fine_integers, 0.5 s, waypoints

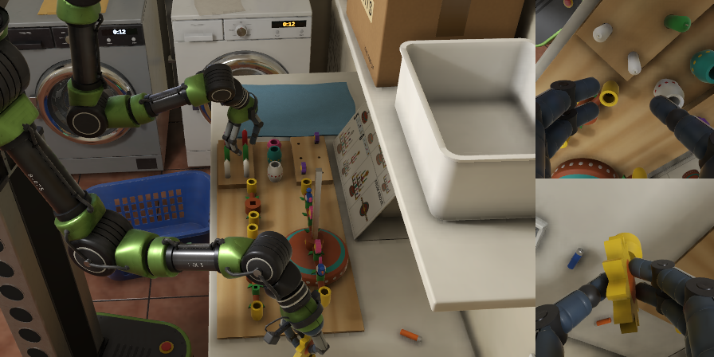R 653 -297 172, 9 13 -99, -82 58 0, 11, tips 0 -15 146, 12 11 146, -12 14 146. L 402 326 151, 2 -3 -100, 60 80 -1, 42, tips 0 30 145, 12 -29 147, -12 -29 147. Base. Camera 707 -1022 1233, -13 74 -66, 99 17 0
65277,-29730,17177,-13791,26599,1065,1106,0,-1540,14576,1151,1132,14642,-1152,1420,14577,40210,32640,15054,9863,29507,-390,4179,0,2997,14521,1151,-2874,14674,-1151,-2910,14694,0,0,0

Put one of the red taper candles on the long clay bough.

65275,-29740,17218,-13790,26600,1065,0,0,615,13598,1152,-352,13958,-1151,-430,13742,31895,46302,10877,8088,30409,-79,4193,0,2987,14514,1152,-2883,14668,-1151,-2920,14688,0,4,2
